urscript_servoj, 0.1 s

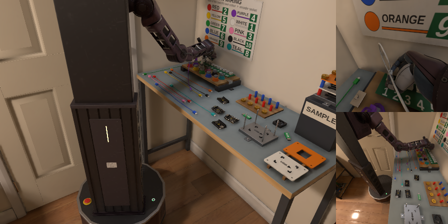R joints 17 27 38 61 36 -43 18, 509 -532 876, 57 30 -77, 49 -87 2, 3, tips 14 27 91, 15 48 92, 6 37 53, -9 36 47, -18 35 43. Torso joints 767. Base. Camera -1053 -221 1446, 85 -4 -53, -4 -100 1
servoj([0.2948, 0.4667, 0.6616, 1.0638, 0.6364, -0.7571, 0.3134])
rq_move(245)
set_thumb([0.014, 0.027, 0.091])
set_index([0.015, 0.048, 0.092])
set_middle([0.006, 0.037, 0.053])
set_ring([-0.009, 0.036, 0.047])
set_little([-0.018, 0.035, 0.043])
set_torso([0.767])
set_base([0.000, 0.000, 0.0000])

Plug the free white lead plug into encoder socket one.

servoj([0.2851, 0.4516, 0.6637, 1.0804, 0.6209, -0.7290, 0.3144])
rq_move(255)
set_thumb([0.017, 0.046, 0.079])
set_index([0.019, 0.031, 0.080])
set_ring([-0.009, 0.035, 0.048])
set_base([0.000, 0.000, 0.0001])
